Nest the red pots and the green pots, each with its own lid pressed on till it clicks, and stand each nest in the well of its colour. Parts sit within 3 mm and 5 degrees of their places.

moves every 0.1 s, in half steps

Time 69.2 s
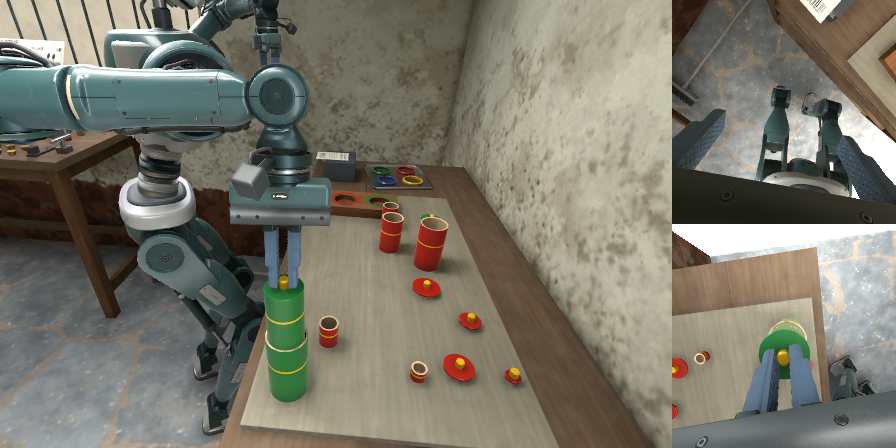C530 R487571335502597477400501498012e411520350 L451540540501600500543500410110e401498594

R500530500
R500540500
R498552499
R498560499
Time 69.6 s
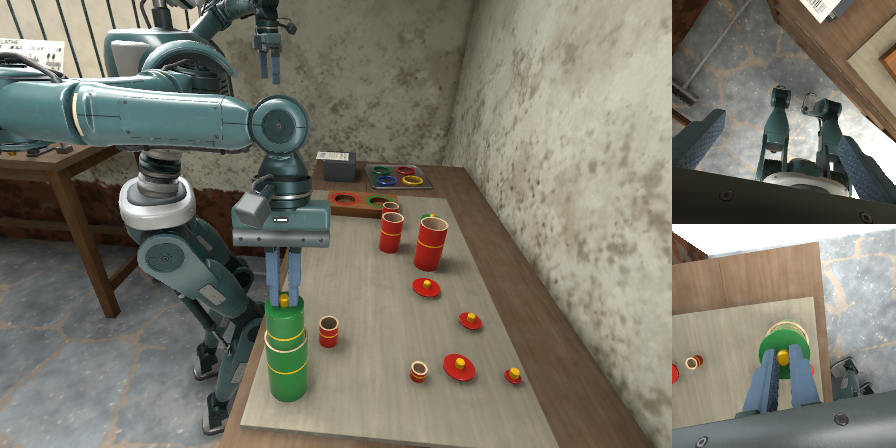C530 R487579335502597477400501498012e411522349 L451540540501600500543500410110e401498594

R498562499e504518497
R500560500
R500546500
R500532500
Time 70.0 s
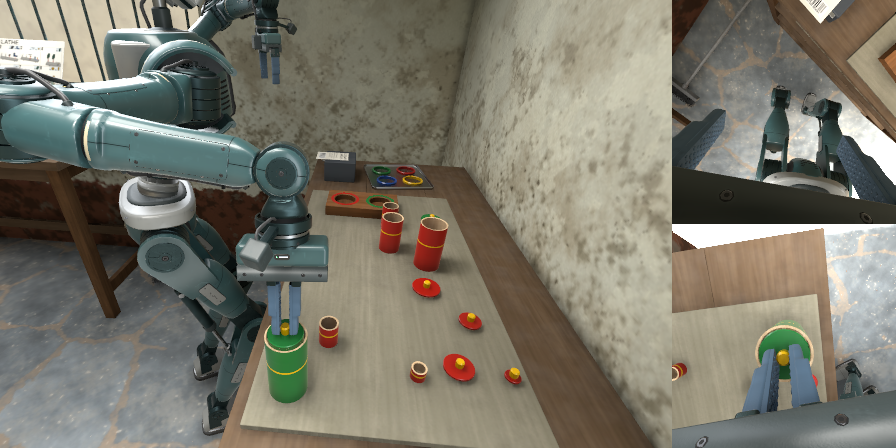C530 R487591335502597477400501498012e412525349 L451540540501600500543500410110e401498594

R500520500
R500514500
R500510500
R500510500
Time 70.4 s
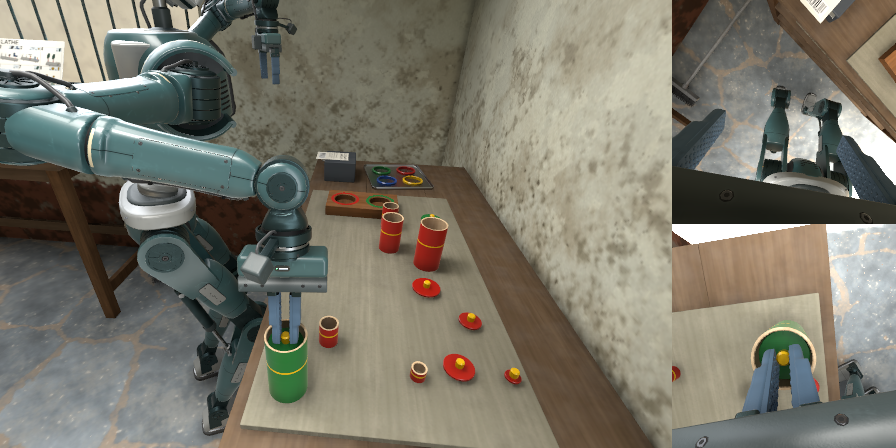C530 R487595335502597478400501498012e412525349 L451540540501600500543500410110e401498594

hold
hold
R500502500499500502510
R500500500499500502507
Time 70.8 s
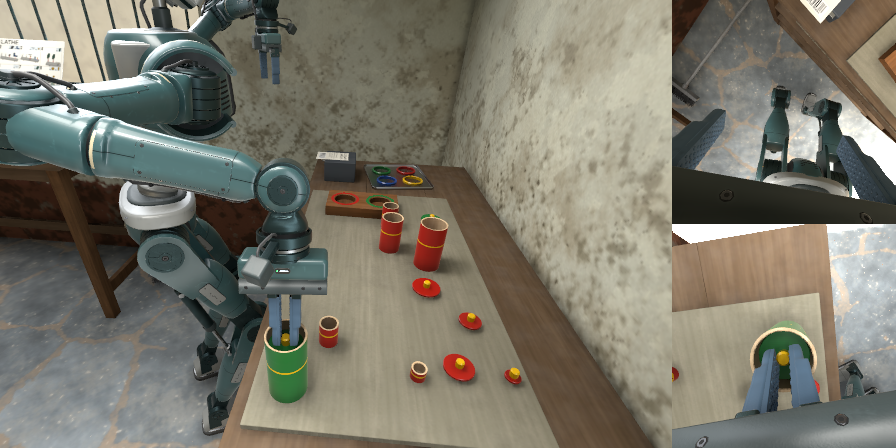C530 R487595335502597477400501498012e413525348 L451540540501600500543500410110e401498594

hold
hold
hold
hold
